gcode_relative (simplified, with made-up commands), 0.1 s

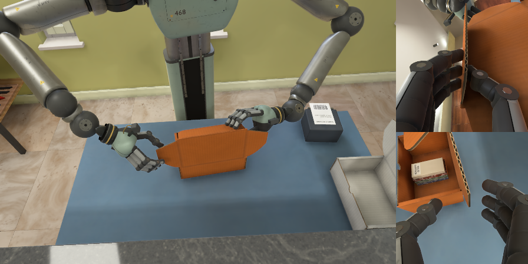R 459 -225 164, 20 74 -64, 96 -27 -1, 55, tips 0 -37 145, 23 35 147, 0 35 147, -23 35 147. L 457 28 214, 18 -97 17, 53 -5 -85, 0, tips 0 10 144, 23 -5 147, 0 -5 145, -23 -4 145. Base. Camera 976 -178 858, -63 11 -77, 24 97 -6

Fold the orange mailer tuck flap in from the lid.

T1 G91 G1 X-0.5 Y0.1 Z0.2 A0.0 B0.0 C0.0 S54.0
T2 G91 G1 X-0.9 Y0.1 Z6.2 A1.0 B10.6 C0.2 S0.0
T2 M100 (index) 0.0 -1.4 0.5
T2 M100 (ring) 0.0 1.0 -0.8
